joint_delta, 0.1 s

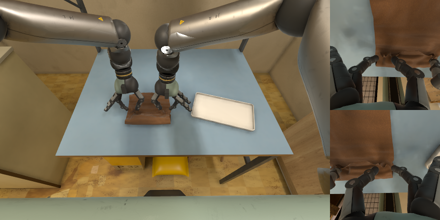R joints 110 6 -122 89 -59 28 -96, 510 -7 45, -14 3 -99, -1 -100 -3, 29, tips 0 -24 145, 23 103 129, 0 22 146, -23 103 129. L joints 108 20 -126 87 -67 35 -116, 512 142 42, -30 -4 -95, 1 -100 4, 28, tips 0 24 145, 23 -103 129, 0 -22 147, -23 -102 130. Torso joints 676. Base. Camera 128 0 571, 57 -1 -82, -1 -100 0

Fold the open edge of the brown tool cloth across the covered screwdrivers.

R519502496509509470507501t500500500i500500500m500500500r500500500 L515507503505506479502501t500500500i500501501m500500500r500500500 B500500500
